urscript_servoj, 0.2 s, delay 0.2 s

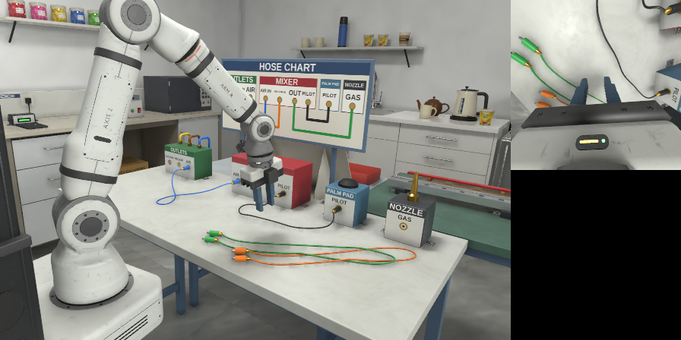R joints 29 11 123 8 36 -104, 463 -200 91, 21 -2 -98, 92 -34 20, 30. Torso joints 379. Base. Camera -392 -636 450, 85 46 -27, 49 -87 2
servoj([0.5007, 0.1867, 2.1398, 0.1348, 0.6267, -1.8226])
rq_move(185)
set_torso([0.379])
set_base([0.000, 0.000, 0.0000])

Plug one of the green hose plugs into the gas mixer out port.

servoj([0.5019, 0.1892, 2.1418, 0.2220, 0.9048, -2.2798])
set_base([0.000, 0.000, 0.0001])
